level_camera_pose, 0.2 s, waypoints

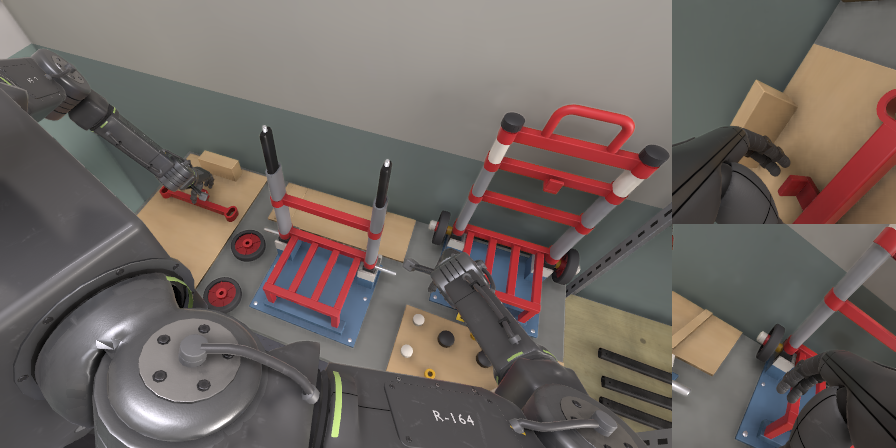R 218 696 340, -10 99 2, 52 3 85, 54, tips 13 6 104, 20 72 105, 5 72 105, -8 34 56, -18 33 50. L -406 840 689, -30 95 1, -35 -10 -93, 60, tips 12 -3 104, 20 -76 106, 6 -76 105, -9 -34 55, -18 -33 50. Base. Camera 890, 0 83 56, 100 0 0
R554674335490599502552503585054t500500500i500500500m500500500r500500500l500500500 L398710422470595501465490407060t500500500i500500500m500500500r500500500l500500500 B500500500

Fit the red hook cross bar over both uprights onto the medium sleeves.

L397714422470595501465490407060t500499500l500500499
